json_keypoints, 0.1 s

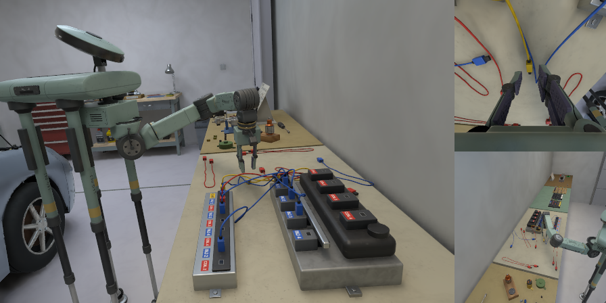R 730 -29 85, -8 15 -99, -88 -47 0, 31. Base. Camera 977 -1020 447, -29 91 -29, 96 28 -8
{"arm": {"points": [738.8, -47.7, 203.0, 752.0, -17.3, 84.9, 707.1, -41.3, 84.7]}, "base": [0.0, 0.0, 0.000]}

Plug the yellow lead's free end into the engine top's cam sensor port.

{"arm": {"points": [740.7, -46.0, 196.2, 749.8, -18.4, 77.9, 713.1, -38.9, 77.7]}}
